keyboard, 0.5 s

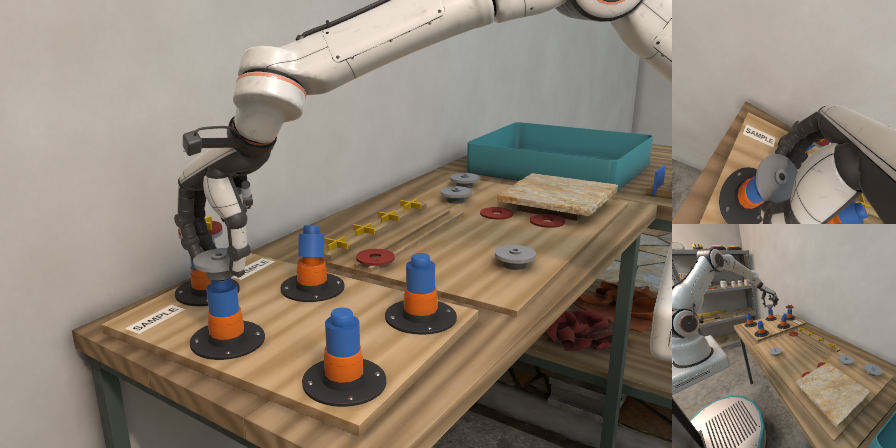R -190 372 922, 0 100 0, -68 0 73, 66, tips 22 20 177, 34 108 178, 9 107 178, -14 60 80, -31 60 72. Base. Camera 1355, -1 34 94, 100 4 0

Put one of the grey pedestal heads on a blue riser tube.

> a1 f6 q1 x15
